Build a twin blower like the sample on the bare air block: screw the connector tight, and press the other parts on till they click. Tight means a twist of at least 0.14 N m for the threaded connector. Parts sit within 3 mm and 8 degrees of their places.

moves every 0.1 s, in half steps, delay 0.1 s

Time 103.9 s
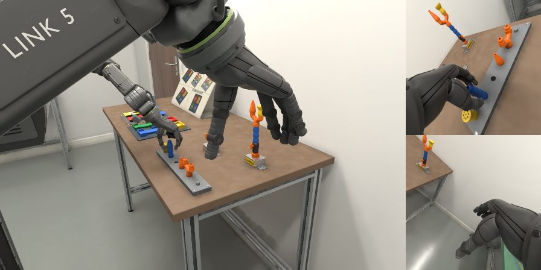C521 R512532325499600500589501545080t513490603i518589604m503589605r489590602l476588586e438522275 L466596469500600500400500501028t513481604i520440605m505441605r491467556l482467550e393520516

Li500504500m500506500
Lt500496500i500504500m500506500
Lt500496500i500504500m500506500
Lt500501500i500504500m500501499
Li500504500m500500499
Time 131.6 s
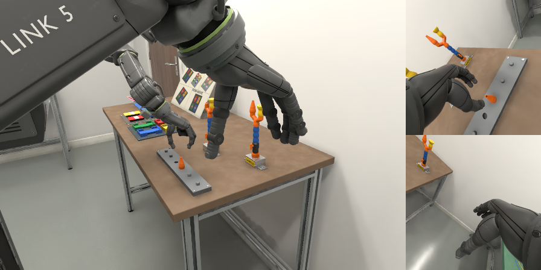C521 R512532325499600500589501545080t513490603i518589604m503589605r489590602l476588586e438521275 L479587447500600500400500495038t513486604i520435605m505435605r492466555l482467550e417510504

L494518498
hold
hold
hold
L497518500t500498500i500502500m500502500
L497536500t500496500
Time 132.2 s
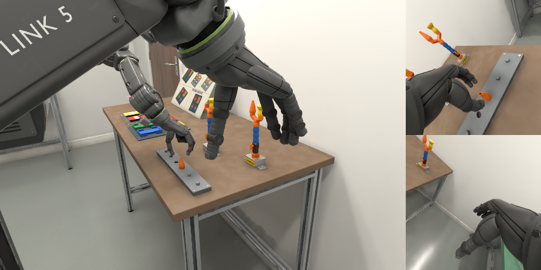C521 R512532325499600500589501545080t513490603i518589604m503589605r489590602l476588586e438521275 L478591446500600500400500495038t513486604i520435605m505435605r492466555l482467550e418514504

L497550500t500498500
L497550500t500495500i499502500m500502500
L499542502t500501500i500501500m500501500
L497532500
L497520500m500499500
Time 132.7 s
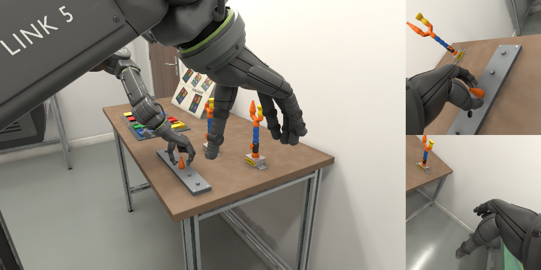C521 R512532325499600500589501545080t513490603i518589604m503589605r489590602l476588586e438521275 L478602446500600500400500495032t513483604i520438605m505438605r492466555l482467550e419522502

hold
hold
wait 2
Lt500495500i500505500m500505500
hold
Li500505500m500505500
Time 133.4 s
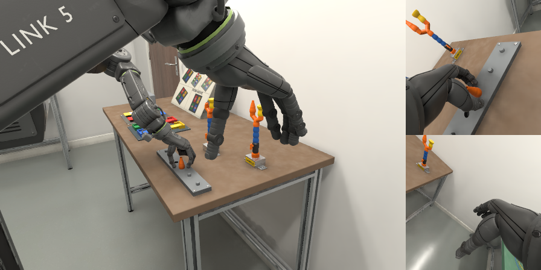C521 R512532325499600500589501545080t513490603i518589604m503589605r489590602l476588586e438521275 L478603446500600500400500495032t513483604i520439605m505438605r492466555l482467550e419523502

Lt500496500i500505500m500505500
Lt500496500i500505500m500505500
Li500505500m500505500
Lt500496500i500505500m500505500
Lt500501500i500505500m500505500
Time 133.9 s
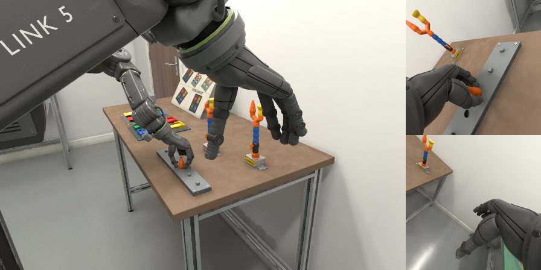C521 R512532325499600500589501545080t513490603i518589604m503589605r489590602l476588586e438521275 L478603446500600500400500495018t513477604i520447605m505446605r492466555l482467550e419523502

Lt500499500i500502500m500501500
Lt500492498i499503499m500503498l501500499
Lt501485496i498505498m500505497r500500497l501500498
Lt502481494i498508497m499508496
L497490500l501500498e504490498
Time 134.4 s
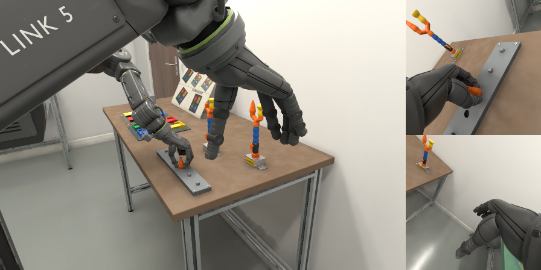C521 R512532325499600500589501545080t513490603i518589604m503589605r489590602l476588586e438521275 L478603446500600500400500495014t513475604i520449605m505448605r492466554l482467549e419523502

L499476502i499509497m500509497r500500498l501500498e504476501
L499450502r500500498
L497422500r500500498l500500498
L497396500
L497378500t501483494m499509496r500500498l500500498e487418511
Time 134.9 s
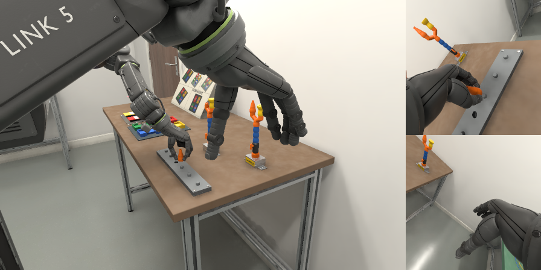C521 R512532325499600500589501545080t513490603i518589604m503589605r489590602l476588586e438521275 L478591447500600500400500495013t513475604i521450605m506449605r492466551l483467546e418514504

L501372508e484406508
L511372525e472408512
L524382549r500499498l500499499e460420515
L536400573e458440514
L548416591e458452514
